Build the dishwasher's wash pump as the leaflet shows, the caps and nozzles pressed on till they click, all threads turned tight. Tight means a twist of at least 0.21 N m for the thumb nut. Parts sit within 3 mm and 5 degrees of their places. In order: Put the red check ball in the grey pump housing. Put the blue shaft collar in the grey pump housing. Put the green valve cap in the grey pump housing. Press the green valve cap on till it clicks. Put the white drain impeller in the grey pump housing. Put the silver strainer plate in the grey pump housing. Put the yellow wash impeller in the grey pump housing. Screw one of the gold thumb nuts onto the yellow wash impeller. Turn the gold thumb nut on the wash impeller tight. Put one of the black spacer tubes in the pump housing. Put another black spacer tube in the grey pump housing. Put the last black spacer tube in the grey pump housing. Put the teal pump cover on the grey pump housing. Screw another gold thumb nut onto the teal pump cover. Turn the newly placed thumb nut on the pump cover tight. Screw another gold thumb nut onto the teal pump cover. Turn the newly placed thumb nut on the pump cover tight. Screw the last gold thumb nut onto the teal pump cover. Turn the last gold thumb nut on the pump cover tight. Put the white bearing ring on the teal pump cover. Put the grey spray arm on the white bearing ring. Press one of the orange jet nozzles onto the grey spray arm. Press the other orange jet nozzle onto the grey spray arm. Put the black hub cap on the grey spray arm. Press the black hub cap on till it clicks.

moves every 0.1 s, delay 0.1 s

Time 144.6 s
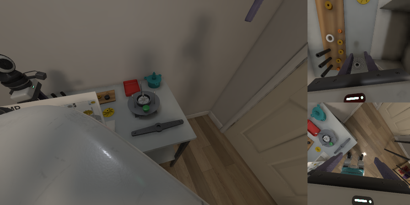C548 R558510300500600500582500443128e564473231 L365611328501600500547499412044e369536254 E535548

L457520491500499501500e500508500
L468515494e501508499
L479510496501499501500
L489505498
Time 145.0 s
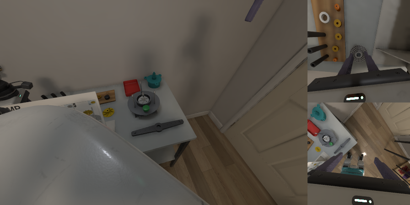C548 R558511300500600500582500443128e564473231 L349619324501600500549500413044e370540253 E535548

L495502499
hold
hold
hold
Le499493502
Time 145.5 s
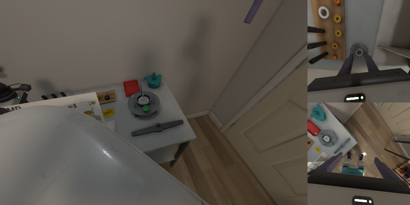C548 R558511300500600500582500443128e565473231 L346621324500600500549500413044e370540253 E535548

Le499485504
Le500479505
Le500476508
Le501476509
